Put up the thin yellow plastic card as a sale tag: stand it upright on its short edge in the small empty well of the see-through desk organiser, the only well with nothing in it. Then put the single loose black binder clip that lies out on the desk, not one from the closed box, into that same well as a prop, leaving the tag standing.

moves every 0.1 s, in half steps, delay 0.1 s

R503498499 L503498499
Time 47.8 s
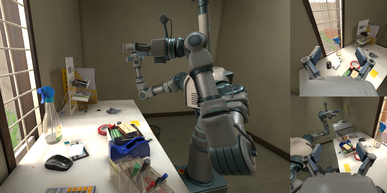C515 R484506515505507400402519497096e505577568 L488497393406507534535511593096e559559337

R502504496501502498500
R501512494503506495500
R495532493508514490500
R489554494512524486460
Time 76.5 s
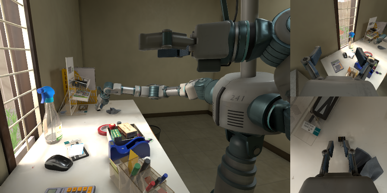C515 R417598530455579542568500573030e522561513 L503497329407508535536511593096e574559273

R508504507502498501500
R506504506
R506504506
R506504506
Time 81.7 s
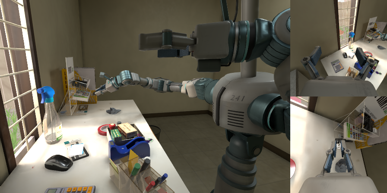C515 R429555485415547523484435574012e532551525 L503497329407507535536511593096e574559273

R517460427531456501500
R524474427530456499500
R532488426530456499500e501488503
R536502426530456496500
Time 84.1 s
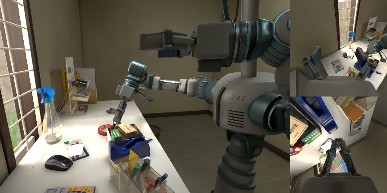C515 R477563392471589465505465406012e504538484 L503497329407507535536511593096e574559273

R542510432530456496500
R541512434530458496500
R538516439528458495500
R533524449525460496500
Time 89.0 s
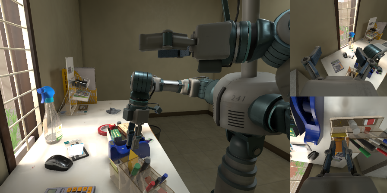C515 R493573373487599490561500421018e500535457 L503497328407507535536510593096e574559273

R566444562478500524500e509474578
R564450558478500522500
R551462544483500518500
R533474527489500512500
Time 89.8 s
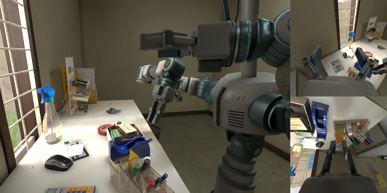C515 R510559388465589470561498421018e503528477 L503497329407507535536511593096e574559273

hold
hold
hold
hold
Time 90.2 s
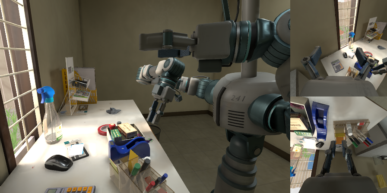C515 R510559388465589471561498421018e503528477 L503497329407507535536511593096e574559273

R503498504
hold
hold
hold
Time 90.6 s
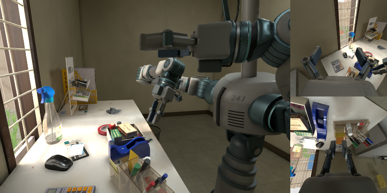C515 R510559388465589471561498421018e503528477 L503497329407507535536511593096e574559273

done
